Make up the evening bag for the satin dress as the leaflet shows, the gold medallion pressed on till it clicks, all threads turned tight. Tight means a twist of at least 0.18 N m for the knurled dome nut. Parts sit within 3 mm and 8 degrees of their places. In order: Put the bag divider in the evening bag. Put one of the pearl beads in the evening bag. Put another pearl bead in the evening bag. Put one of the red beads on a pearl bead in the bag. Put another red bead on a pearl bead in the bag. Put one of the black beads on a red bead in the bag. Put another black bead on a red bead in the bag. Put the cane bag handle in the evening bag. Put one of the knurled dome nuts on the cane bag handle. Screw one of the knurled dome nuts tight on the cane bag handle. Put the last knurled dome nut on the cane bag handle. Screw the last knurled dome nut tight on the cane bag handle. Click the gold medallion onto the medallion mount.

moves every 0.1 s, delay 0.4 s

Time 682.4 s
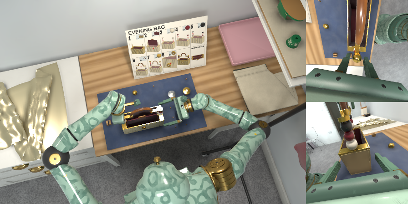C572 R517822339408532479478500597104e625790310 L467795328501600499506499400040e417739276

R506486501
R503493500
hold
hold
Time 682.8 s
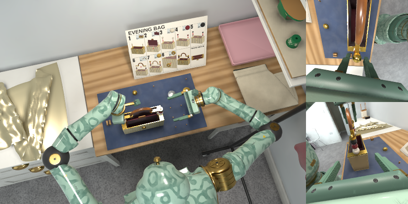C572 R527808342408532479477499597104e632780307 L467795328501600499506499400040e417739276

hold
L500490499
L500481499501500499500
L496480498501499494500
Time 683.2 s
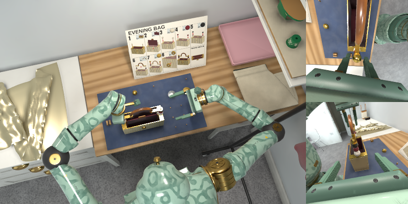C572 R528804342408532479477500597104e633777306 L467795328501600499506499400040e417739276

L491485498502498488540
L487492497502498483540
L486496497503498482540
L487499496503498482530
